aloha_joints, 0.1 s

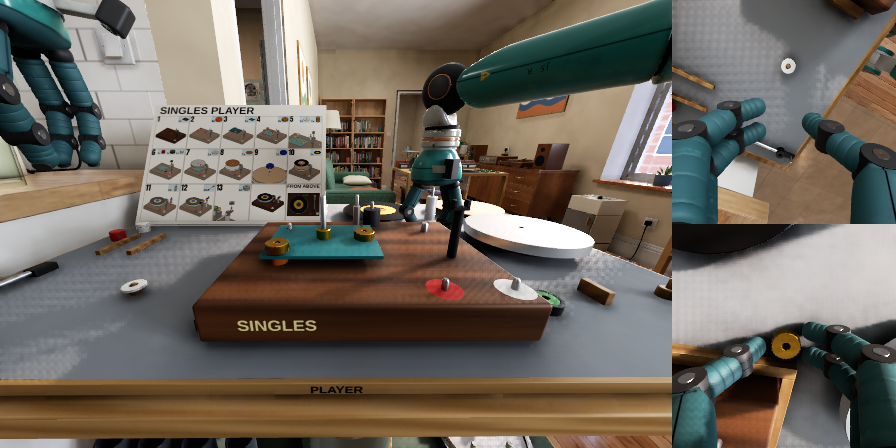R joints 99 52 -72 77 -93 86 -56, 596 -178 29, 1 -1 -100, 24 -97 1, 30, tips 0 -24 145, 12 23 147, -12 23 147. L joints 102 88 -60 122 -74 95 -95, 416 263 175, 0 -1 -100, -91 -42 0, 30, tips 0 24 146, 12 -23 147, -12 -23 147. Torso joints 407. Base. Head 0 19. Camera 192 0 178, 95 0 -32, 0 -100 0
[1.776, 1.535, -1.045, 2.127, -1.290, 1.655, -1.665, 0.24, 0.000, 0.024, 0.146, 0.012, -0.023, 0.147, -0.012, -0.023, 0.147, 1.726, 0.902, -1.254, 1.348, -1.627, 1.502, -0.985, 0.24, 0.000, -0.024, 0.145, 0.012, 0.023, 0.147, -0.012, 0.023, 0.147, 0.407, 0.000, 0.000, 0.000, -0.001, 0.329]

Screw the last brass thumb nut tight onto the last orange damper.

[1.777, 1.534, -1.045, 2.127, -1.289, 1.656, -1.664, 0.24, 0.000, 0.024, 0.145, 0.012, -0.023, 0.147, -0.012, -0.023, 0.147, 1.724, 0.906, -1.254, 1.355, -1.628, 1.500, -0.975, 0.16, 0.000, -0.020, 0.145, 0.012, 0.018, 0.147, -0.012, 0.018, 0.147, 0.407, 0.000, 0.000, 0.000, -0.002, 0.329]
